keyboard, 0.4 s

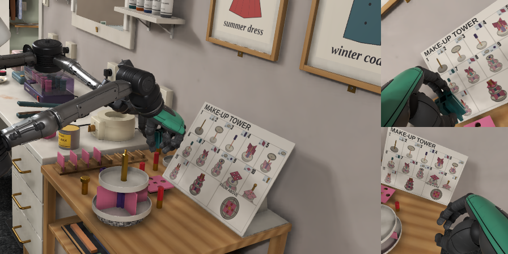R -29 403 1023, -14 95 26, 88 0 48, 13, tips 15 33 124, 24 61 125, 6 61 125, -10 40 66, -22 39 59. L -50 495 1363, 36 92 17, -70 39 -60, 35, tips 15 -20 124, 24 -71 125, 6 -70 125, -10 -42 56, -22 -42 51. Base. Camera 1432, 4 32 95, 99 -11 0

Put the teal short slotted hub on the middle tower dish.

L> a36 r35 s83 e3 x15
